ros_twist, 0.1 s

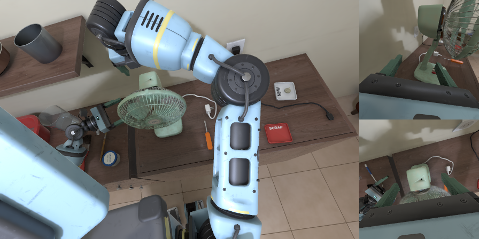R 589 -171 370, 21 -3 -98, -11 -99 1, 110. L 578 0 190, 27 -95 -16, -95 -24 -19, 85. Base. Camera 170 -266 786, 42 6 -91, -26 -95 -18

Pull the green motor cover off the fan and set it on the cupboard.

right_twist: {linear: {x: 0.006, y: 0.007, z: -0.014}, angular: {x: 0.00, y: 0.00, z: 0.00}}
right_gripper: {position: 0.110}
left_twist: {linear: {x: 0.012, y: -0.252, z: -0.051}, angular: {x: -0.02, y: -0.12, z: -0.79}}
left_gripper: {position: 0.085}
cmd_vel: {linear: {x: 0.000, y: 0.000}, angular: {z: 0.00}}
